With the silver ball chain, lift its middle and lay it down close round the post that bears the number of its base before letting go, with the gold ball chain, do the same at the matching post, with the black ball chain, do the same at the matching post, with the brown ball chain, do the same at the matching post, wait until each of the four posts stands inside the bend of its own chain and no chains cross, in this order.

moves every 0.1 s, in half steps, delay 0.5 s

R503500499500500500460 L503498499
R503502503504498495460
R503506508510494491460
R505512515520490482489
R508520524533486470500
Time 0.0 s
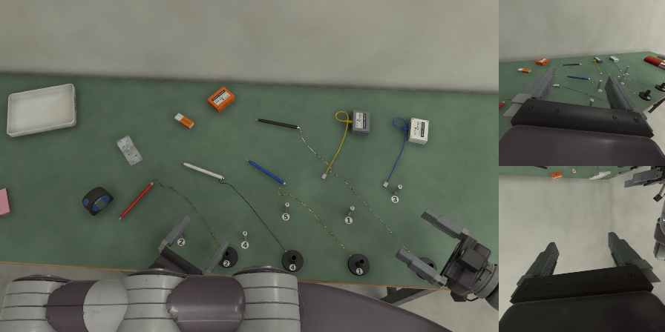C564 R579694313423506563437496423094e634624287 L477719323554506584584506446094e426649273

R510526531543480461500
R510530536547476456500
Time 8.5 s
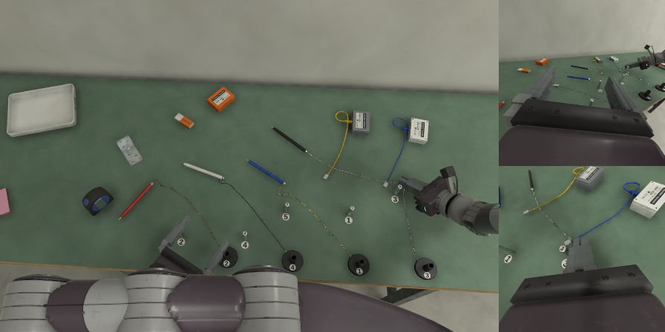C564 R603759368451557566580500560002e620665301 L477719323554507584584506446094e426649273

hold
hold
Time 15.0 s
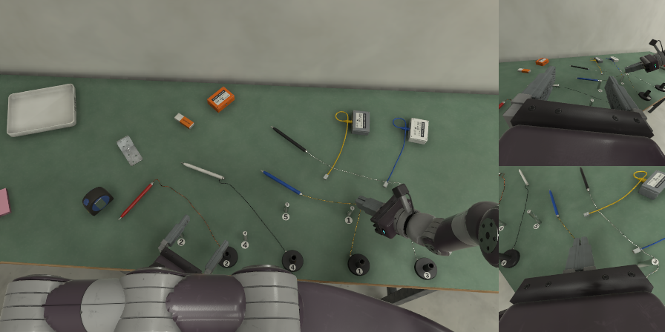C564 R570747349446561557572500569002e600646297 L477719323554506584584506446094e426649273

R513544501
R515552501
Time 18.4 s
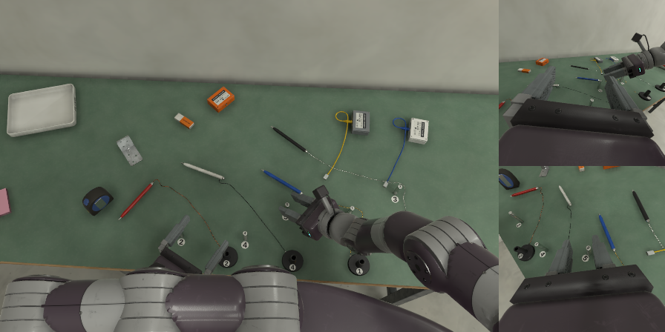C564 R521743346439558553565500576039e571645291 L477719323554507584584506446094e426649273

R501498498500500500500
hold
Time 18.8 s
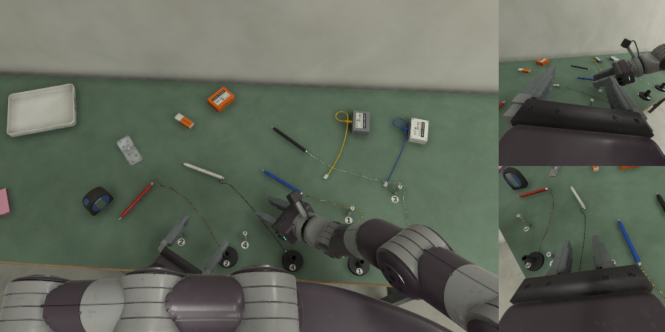C564 R508746345436557552563500578039e563651290 L477719323554506584584506446094e426649273

R484516513
R477528517
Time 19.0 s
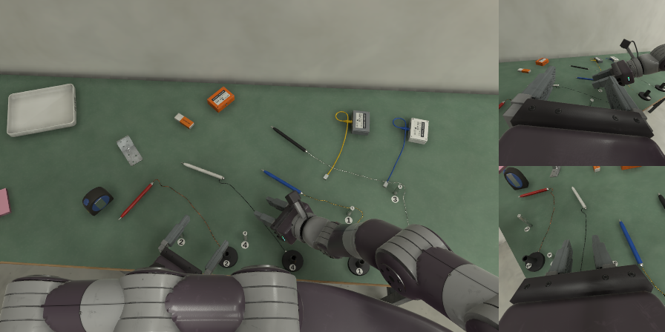C564 R508746345436557552563500578039e563651290 L477719323554506584584506446094e426649272

R477538515
R486542510
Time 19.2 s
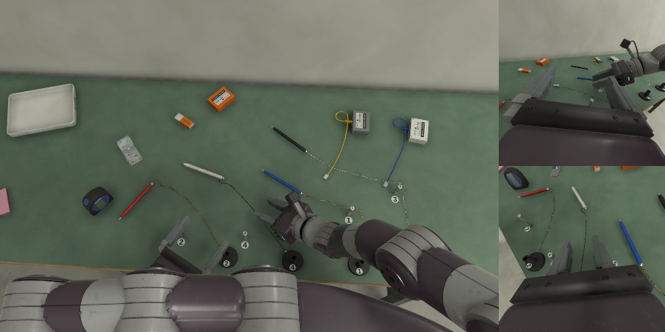C564 R508746344436557552563500578039e562651290 L477719323554506584584506446094e426649273

R496540505
R502534501
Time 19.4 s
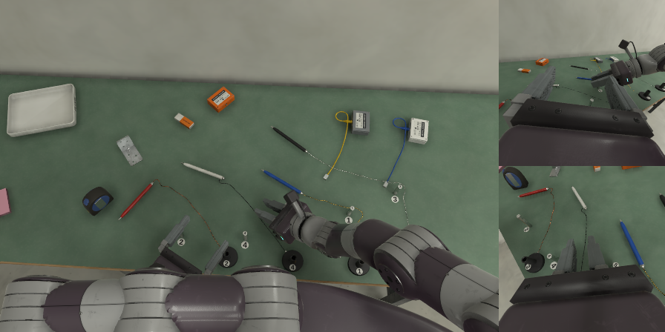C564 R507747345436557552563500578016e562652290 L477719323554506584584506446094e426649273

R503526499
R503518499
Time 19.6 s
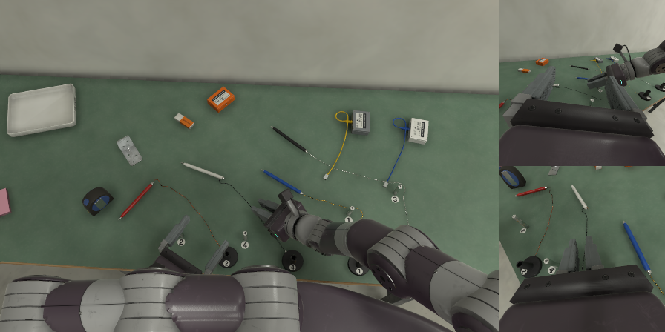C564 R504751347436557552563500578017e560656291 L477719323554507584584506446094e426649272

R503514499
hold
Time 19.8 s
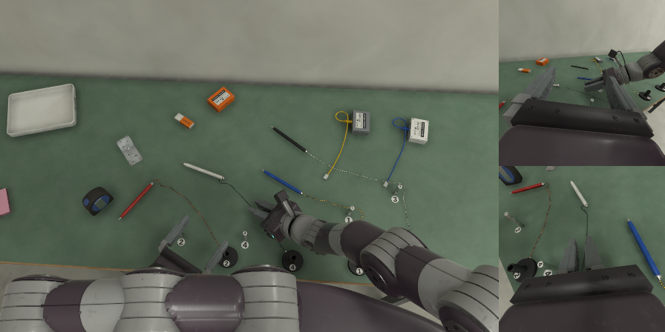C564 R502756349436557551563500578017e559661292 L477719323554507584584506446094e426648272

hold
hold
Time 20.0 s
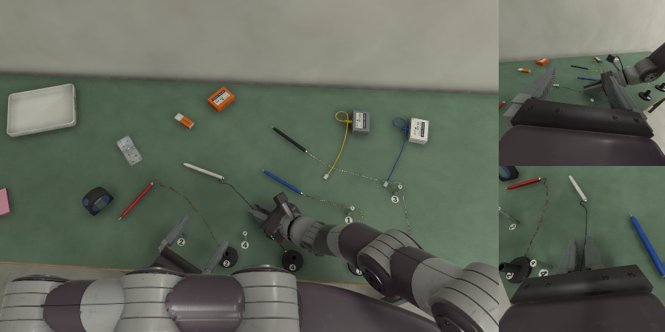C564 R502759349436557552563500578017e559665292 L477719323554507584584506446094e426648272

R503502499498500499489
hold
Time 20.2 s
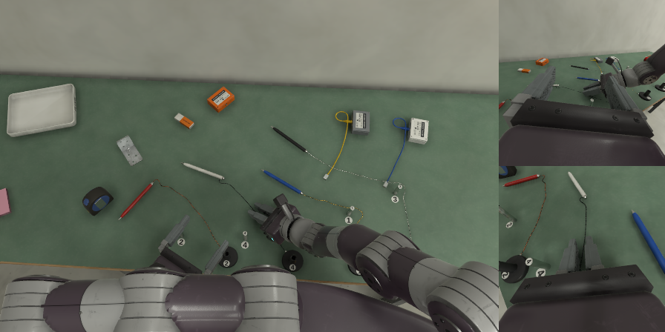C564 R502761349436557552563500578017e559667292 L477719323554507584584506446094e426649272

R503502497
R501500496
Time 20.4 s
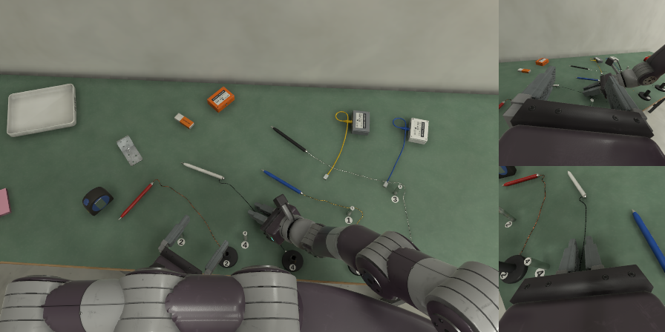C564 R502761349436557552563500578017e559668292 L477719323554506584584506446094e426649273

R502488494500496500500
R504474491500492500500
R507452488500488500500
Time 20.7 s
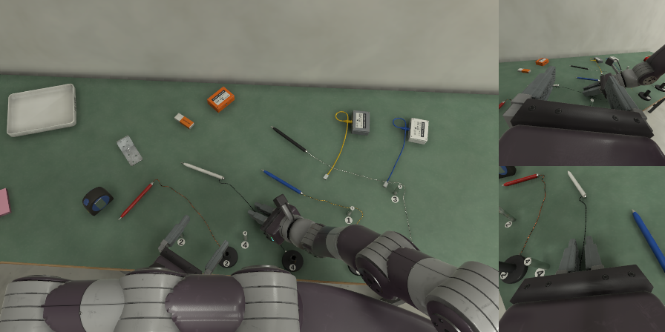C564 R502761349437557552563500578013e559668292 L477719323554506584584506446094e426649273

R513438482500482500500
R520432475500480500500
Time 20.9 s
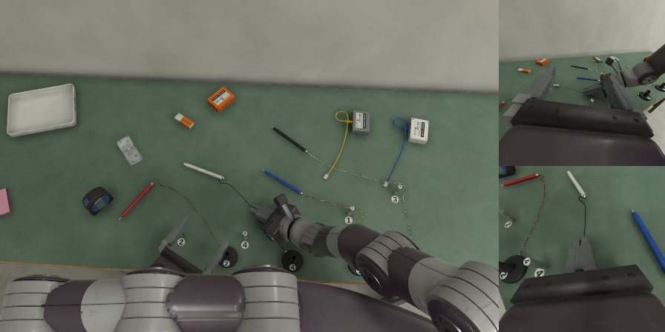C564 R502761349436558552563500578002e559668292 L477719323554506584584506446094e426649273

R521438467499480502500
R499454457499478502500
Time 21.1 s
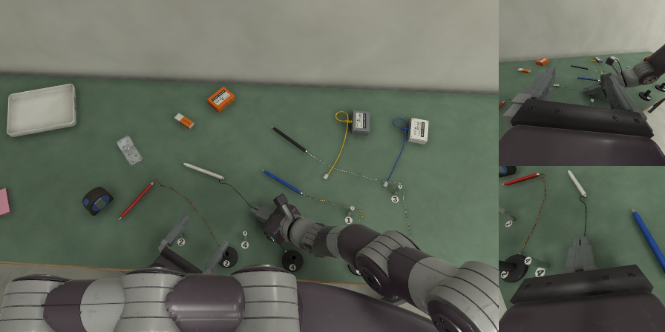C564 R502761348436558551562500578002e559667292 L477719323554506584584506446094e426649273

R473476451500474500500
R452502452500474500500
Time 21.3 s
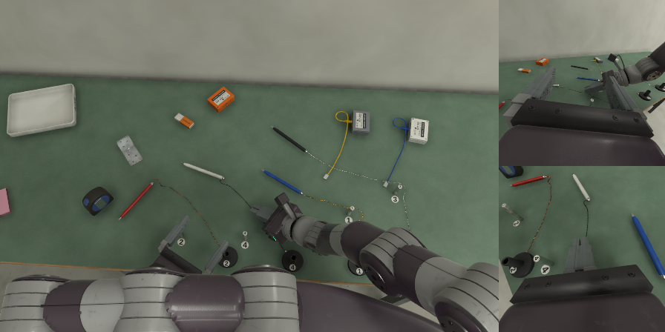C564 R503756347434558548559500581002e560662293 L477719323554506584584506446094e426649273

R444520455500478500500
R458522454500482500500
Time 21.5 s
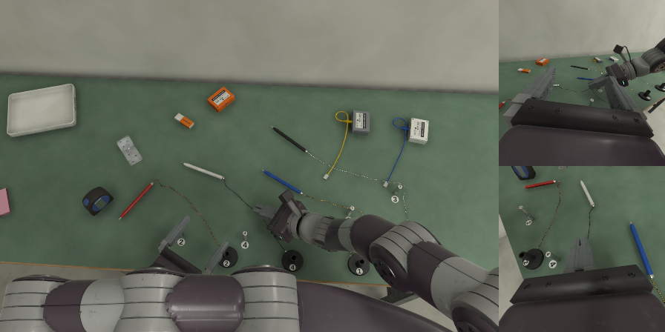C564 R505747343430558542551499586002e564651293 L477719323554506584584506446094e426649273

R475514452497484501500
R488506459499486502500
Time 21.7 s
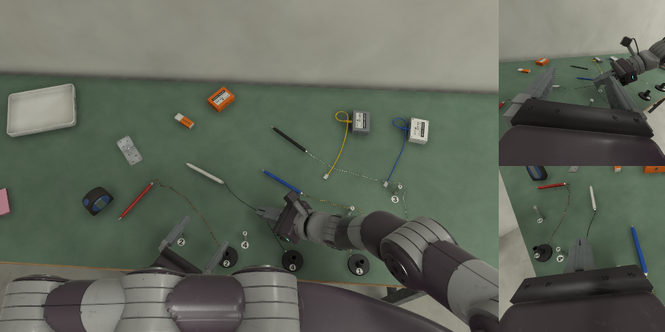C564 R505743338427557536544500590002e563648292 L477719323554506584584506446094e426649273

R496502471500492500500
R499500485500496500500
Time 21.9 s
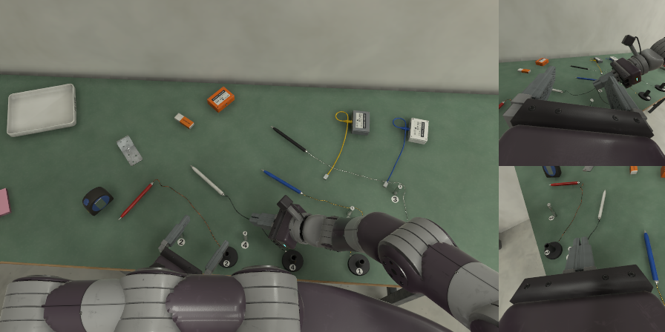C564 R500743334424557531537500593002e562649291 L477719323554506584584506446094e426649273

hold
hold
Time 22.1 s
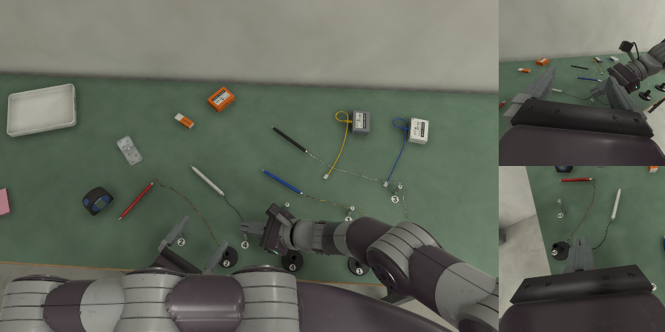C564 R494746328422558524530500595002e558652290 L477719323554506584584506446094e426649273

R504498500
hold
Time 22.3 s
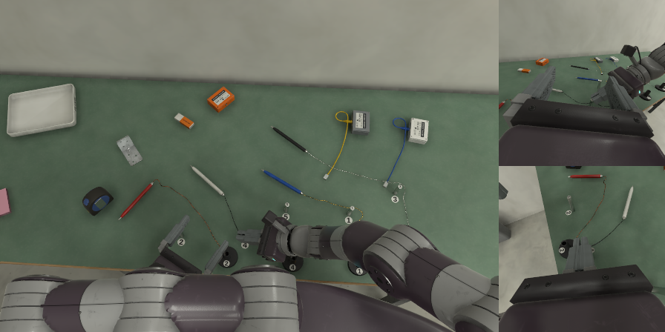C564 R493747325421557521526500597002e558652290 L477719323554506584584506446094e426649273

hold
hold
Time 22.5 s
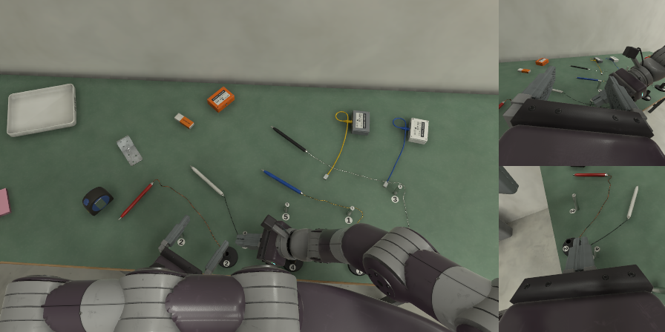C564 R493747323421558520525500597002e558652289 L477719323554506584584506446094e426649273

hold
hold
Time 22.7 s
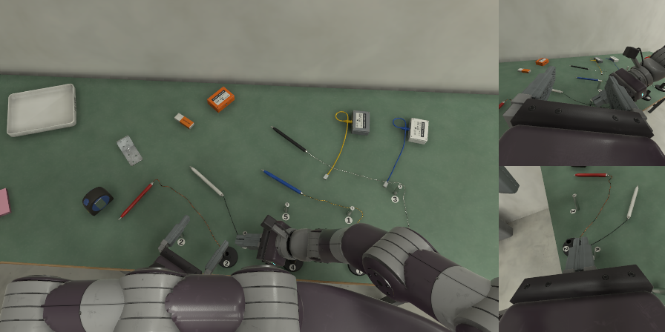C564 R493747323421558520525500597002e558652289 L477719323554506584584506446094e426649273

hold
R500512500
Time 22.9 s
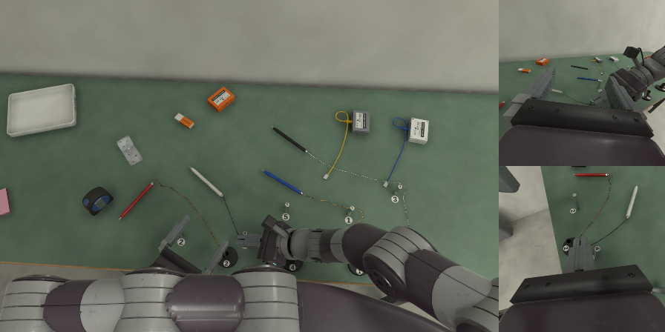C564 R493747323421558520525500597002e558652289 L477719323554506584584506446094e426649273

R503528499
R503544499
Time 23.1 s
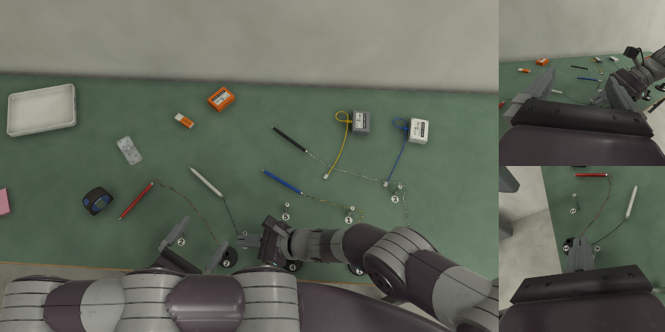C564 R493747323421558520525500597002e558652289 L477719323554506584584506446094e426649273

R503552499
R503544499
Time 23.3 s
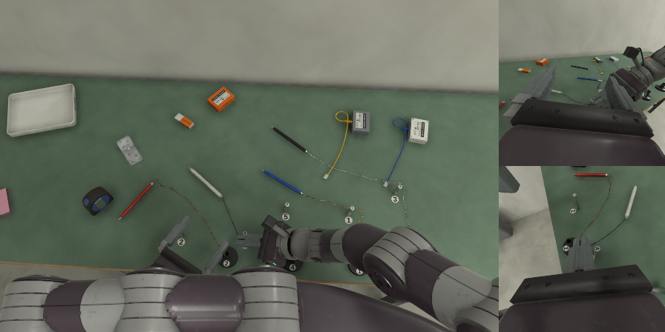C564 R493747323421558520525500597002e558652289 L477719323554506584584506446094e426649273

R504530500
R504516500
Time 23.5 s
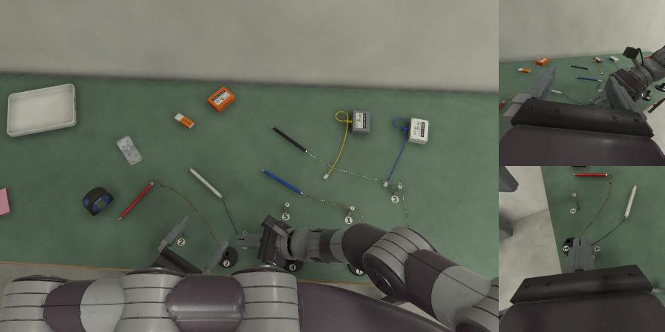C564 R493749323421558520524500597002e557655290 L477719323554506584584506446094e426649273

R503506499500500500507
hold
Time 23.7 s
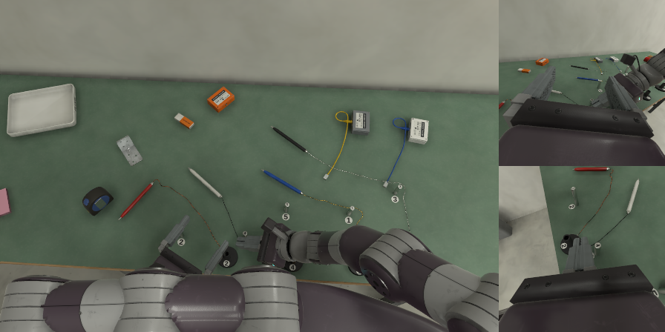C564 R493753323421558520524500597002e557657290 L477719323554506584584506446094e426649272

hold
hold
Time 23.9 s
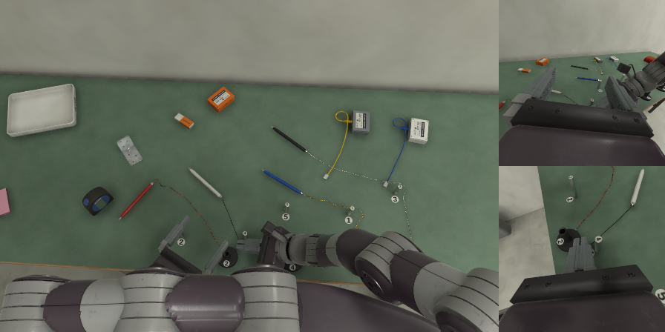C564 R493759323421558520524500597002e557664290 L477719323554507584584506446094e426648272

hold
hold
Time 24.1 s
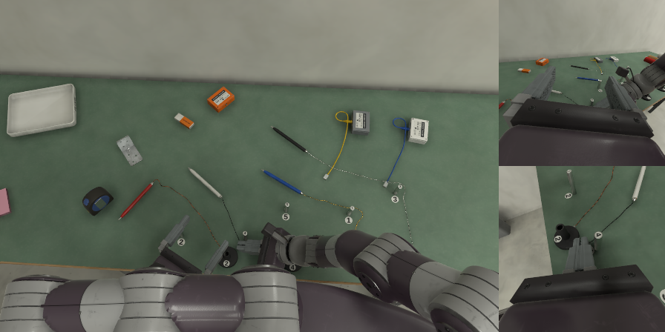C564 R493761323421558520524500597003e557665290 L477719323554507584584506446094e426649272

R502484501 L500498506496492500460
R502466501 L494496515491482501460
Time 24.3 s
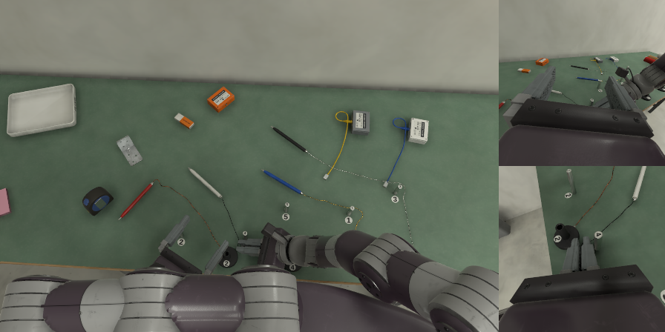C564 R493761323421558520524500597008e557665290 L477719323554506584584506446094e426649273

R504442501 L488496527485470501471
R506422500500500500532 L481502540477458500500
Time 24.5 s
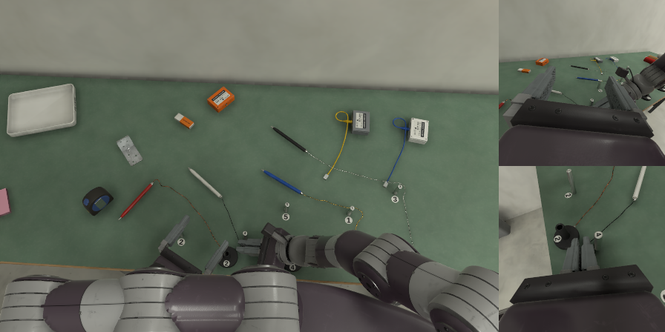C564 R493761323421558520524500597008e557665290 L477719323554506584584506446094e426649273

R510410502500502500500 L475518548470446499500
R518406504 L471536553468438501500
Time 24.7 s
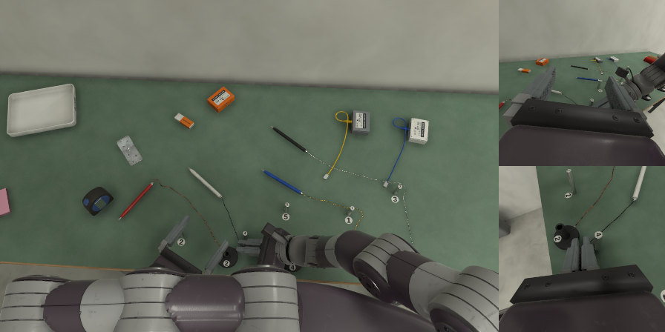C564 R493761323421558520524500597008e557665290 L477719323554506584584506446094e426649273

R529410509500502500500 L470558557466436500500
R542420514499504502500 L471576553466436500500
